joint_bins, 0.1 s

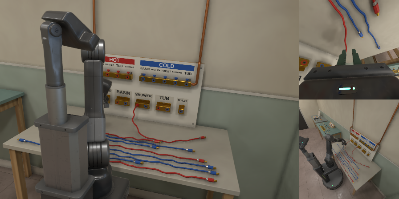R joints -26 26 92 24 38 -45, 531 229 955, 28 42 -86, -82 57 1, 19. Torso joints 397. Base. Camera -701 -380 1531, 92 19 -34, 23 -97 6

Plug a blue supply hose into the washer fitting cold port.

129 132 126 137 133 107 76 128 128 128 128
